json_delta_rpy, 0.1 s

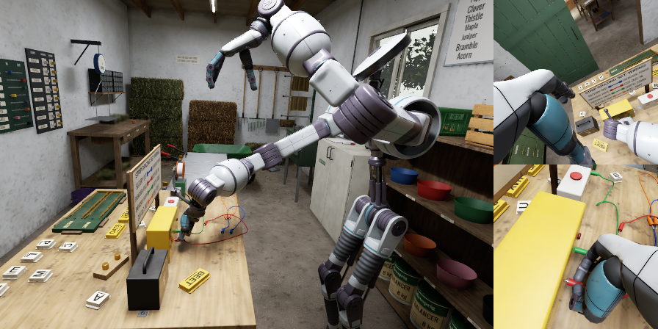R 871 59 36, 37 26 -89, -18 -92 -34, 0, tips 22 45 134, 27 69 138, 9 56 79. L 697 138 655, 0 0 -100, -100 0 0, 119, tips 21 14 152, 30 -130 154, 6 -130 154. Base. Camera 867 1074 643, -23 -94 -26, -97 23 6

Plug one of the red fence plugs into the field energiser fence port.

{"right": {"position": {"x": 2.2, "y": 0.2, "z": 0.7}, "rotation": {"roll": 0.0, "pitch": 0.0, "yaw": -1.0}}}
